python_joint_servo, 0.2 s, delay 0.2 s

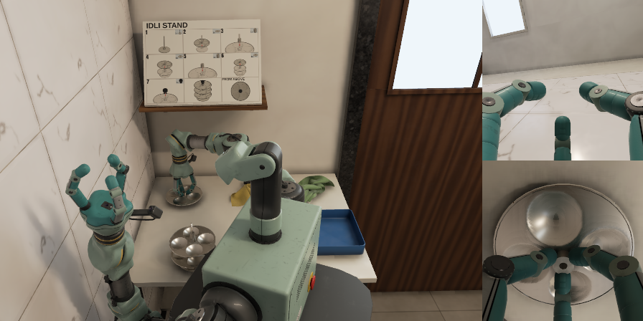R joints 86 51 -98 47 -113 96 2, 567 -536 31, 0 0 -100, -81 58 0, 16, tips 0 -15 146, 14 8 146, -14 8 145. L joints 45 -15 -10 139 -5 13 67, 262 162 610, -26 14 96, 4 -99 15, 40, tips 0 28 146, 24 -14 147, -24 -14 146. Torso joints 312. Base. Camera -175 584 959, 34 -79 -51, -92 -39 -2
right.servo_j([1.507, 0.890, -1.719, 0.818, -1.975, 1.675, 0.038])
right.gripper.move(0.016)
right.move_thumb(0.000, -0.015, 0.146)
right.move_index(0.014, 0.008, 0.146)
right.move_middle(-0.014, 0.008, 0.145)
left.servo_j([0.780, -0.259, -0.172, 2.422, -0.079, 0.235, 1.178])
left.gripper.move(0.040)
left.move_thumb(0.000, 0.028, 0.146)
left.move_index(0.024, -0.014, 0.147)
left.move_middle(-0.024, -0.014, 0.146)
torso.move(0.312)
base.move(0.000, 0.000, 0.000)

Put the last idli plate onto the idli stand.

right.servo_j([1.585, 0.951, -1.735, 1.065, -2.024, 1.731, 0.150])
right.gripper.move(0.001)
right.move_thumb(0.000, -0.005, 0.141)
right.move_index(0.001, 0.000, 0.138)
right.move_middle(-0.001, 0.001, 0.138)
left.servo_j([0.781, -0.259, -0.171, 2.423, -0.079, 0.234, 1.178])
left.move_thumb(0.000, 0.028, 0.147)
left.move_index(0.024, -0.014, 0.146)
left.move_middle(-0.024, -0.014, 0.147)
